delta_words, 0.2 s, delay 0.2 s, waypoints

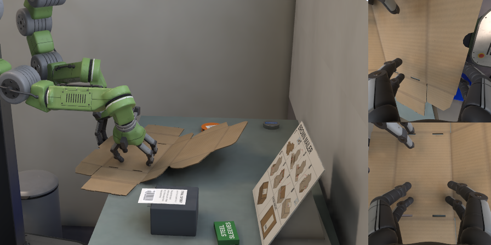R -142 711 1599, 14 87 48, 96 0 -27, 73, tips 18 -44 146, 18 44 146, -18 43 147, -18 -45 147. L -205 722 1748, 38 92 -11, -88 39 26, 114, tips 18 65 146, 18 -64 147, -18 -64 147, -18 64 147. Base. Camera 1519, 0 35 94, 100 0 0

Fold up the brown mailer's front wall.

R left 3 down 11 tipaway 1 tipleft 2 open 1t500500500i500500500m500511501r500498500 L right 30 up 40 near 10 tipaway 4 cw 1 tipleft 13 close 13t501497501i500500500m500500500r500500500 B500500500
